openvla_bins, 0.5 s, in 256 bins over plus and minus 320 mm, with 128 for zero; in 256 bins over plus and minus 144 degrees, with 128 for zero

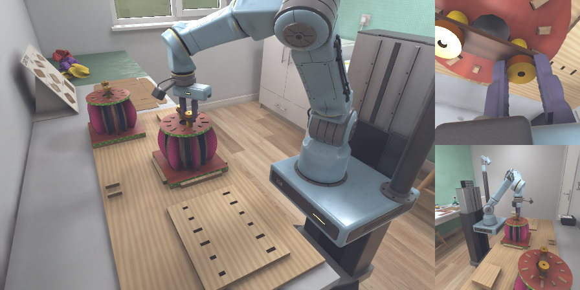R -93 -96 773, 0 85 53, 91 22 -36, 24. Base. Camera 540, 0 -85 -53

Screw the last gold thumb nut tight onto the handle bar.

132 126 130 128 175 157 73 128 128 128
